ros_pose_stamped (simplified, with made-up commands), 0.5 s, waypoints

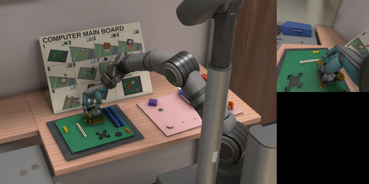R 483 305 942, -42 28 -87, 57 82 -1, 4, tips 7 28 103, 14 50 106, 6 38 53. Base. Camera -779 674 1831, 78 -34 -52, -40 -92 1
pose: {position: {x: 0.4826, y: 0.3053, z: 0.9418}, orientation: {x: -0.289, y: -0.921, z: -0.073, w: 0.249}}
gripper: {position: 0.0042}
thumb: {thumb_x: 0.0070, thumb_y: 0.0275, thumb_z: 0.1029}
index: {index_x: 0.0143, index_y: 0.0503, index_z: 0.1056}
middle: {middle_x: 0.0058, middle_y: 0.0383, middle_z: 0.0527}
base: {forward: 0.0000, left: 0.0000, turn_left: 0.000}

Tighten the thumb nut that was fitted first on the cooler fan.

pose: {position: {x: 0.4837, y: 0.3047, z: 0.9421}, orientation: {x: -0.356, y: -0.898, z: -0.093, w: 0.243}}
gripper: {position: 0.0000}
thumb: {thumb_x: 0.0220, thumb_y: 0.0585, thumb_z: 0.0869}
index: {index_x: 0.0213, index_y: 0.0163, index_z: 0.0846}
middle: {middle_x: 0.0058, middle_y: 0.0383, middle_z: 0.0526}
